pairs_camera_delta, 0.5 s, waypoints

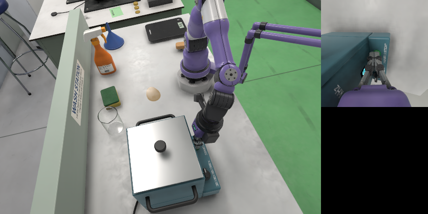R 107 115 599, -14 64 76, 97 -6 23, 0. Camera 1454, -12 -60 -79

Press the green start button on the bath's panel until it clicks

position x=+6 y=-15 z=-17 rotation rx=+0.1 ry=+0.0 rz=+0.0
